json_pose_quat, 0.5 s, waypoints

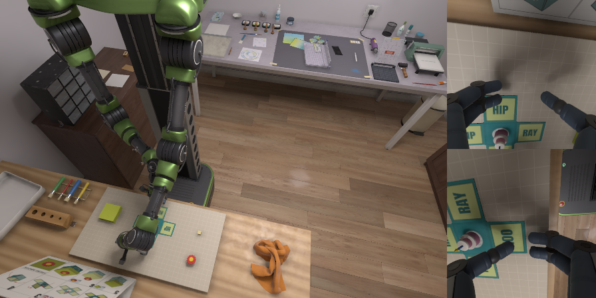R 408 124 836, 12 -1 -99, -99 1 -12, 20, tips 0 -19 130, 12 18 130, -12 18 131. L 618 92 842, 0 -10 -99, -1 -99 10, 56, tips 0 37 134, 12 -36 136, -12 -36 136. Base. Camera 794 527 1940, -58 -13 -81, -22 98 0
{"right": {"position": [0.408, 0.124, 0.836], "rotation": [0.041, -0.704, 0.708, -0.045], "gripper": 0.020, "thumb": [0.000, -0.019, 0.130], "index": [0.012, 0.018, 0.130], "middle": [-0.012, 0.018, 0.131]}, "left": {"position": [0.618, 0.092, 0.842], "rotation": [0.050, 0.999, -0.006, -0.002], "gripper": 0.056, "thumb": [0.000, 0.037, 0.134], "index": [0.012, -0.036, 0.136], "middle": [-0.012, -0.036, 0.136]}, "base": [0.000, 0.000, 0.000]}

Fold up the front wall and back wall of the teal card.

{"right": {"position": [0.408, 0.125, 0.836], "rotation": [0.042, -0.704, 0.708, -0.044], "thumb": [0.000, -0.019, 0.129], "index": [0.012, 0.017, 0.129], "middle": [-0.012, 0.018, 0.130]}, "left": {"position": [0.625, 0.088, 0.842], "rotation": [0.050, 0.999, -0.005, 0.000]}}
